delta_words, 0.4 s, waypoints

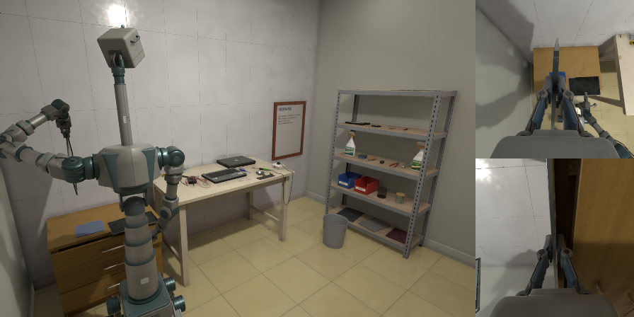R -711 960 1656, -58 -2 81, -1 100 2, 5. L -1020 285 1536, -32 79 52, 86 1 51, 7. Base. Camera 1532, 0 27 96, 100 0 0

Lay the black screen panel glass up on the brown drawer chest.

R up 1 tipright 1 open 13 L up 1 close 7 B500500500
